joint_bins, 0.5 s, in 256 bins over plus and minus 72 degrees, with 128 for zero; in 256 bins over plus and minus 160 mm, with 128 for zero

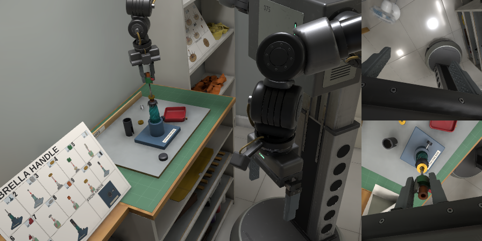R joints 115 47 -122 114 -72 10 -113, 476 -351 296, 0 0 -100, -100 7 0, 27. L joints -36 130 29 112 -65 24 140, 454 441 382, 0 0 -100, 0 -100 0, 110. Torso joints 841. Base. Camera 757 845 902, -26 -79 -56, -92 37 -10

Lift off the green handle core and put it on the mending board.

127 118 131 120 128 132 130 43 128 128 128 128 128 128 128 255 128 128 128 128
